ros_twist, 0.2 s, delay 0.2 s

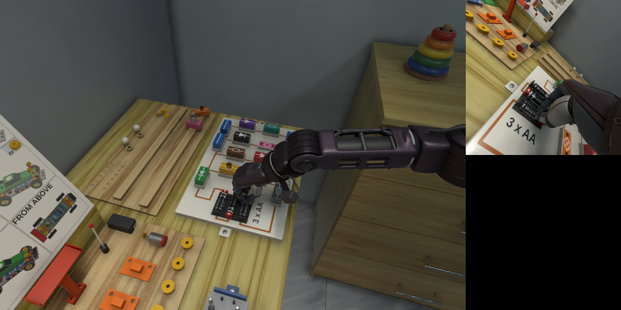R 616 -218 38, 2 0 -100, 95 33 2, 0, tips 12 34 104, 14 43 105, 5 36 60, -9 34 54, -18 33 49. Base. Camera 414 125 568, 41 -59 -70, -81 -59 2

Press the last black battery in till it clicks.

twist: {linear: {x: 0.000, y: -0.002, z: 0.032}, angular: {x: 0.00, y: 0.00, z: 0.00}}
gripper: {position: 0.001}
thumb: {thumb_x: 0.000, thumb_y: 0.000, thumb_z: 0.000}
index: {index_x: 0.000, index_y: 0.000, index_z: 0.000}
middle: {middle_x: 0.000, middle_y: 0.005, middle_z: -0.004}
ring: {ring_x: 0.000, ring_y: 0.005, ring_z: -0.005}
little: {little_x: -0.002, little_y: 0.001, little_z: -0.005}
cmd_vel: {linear: {x: 0.000, y: 0.000}, angular: {z: 0.00}}
